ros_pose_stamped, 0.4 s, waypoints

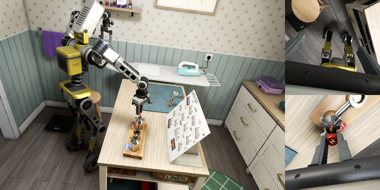R 38 -639 154, 0 0 -100, -99 -10 0, 21. L 378 143 358, 0 0 -100, 0 -100 0, 110. Base. Camera -662 -1216 852, 66 53 -53, 68 -73 11
right_pose: {position: {x: 0.0383, y: -0.6388, z: 0.1541}, orientation: {x: -0.742, y: 0.670, z: 0.001, w: 0.000}}
right_gripper: {position: 0.0206}
left_pose: {position: {x: 0.3777, y: 0.1428, z: 0.3577}, orientation: {x: 1.000, y: 0.000, z: 0.000, w: 0.000}}
left_gripper: {position: 0.1100}
base: {forward: 0.0000, left: 0.0000, turn_left: 0.000}

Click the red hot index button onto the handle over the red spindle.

right_pose: {position: {x: 0.0395, y: -0.6459, z: 0.1481}, orientation: {x: -0.749, y: 0.662, z: -0.002, w: -0.001}}
right_gripper: {position: 0.0104}
left_pose: {position: {x: 0.3781, y: 0.1432, z: 0.3577}, orientation: {x: 1.000, y: 0.000, z: 0.000, w: 0.000}}
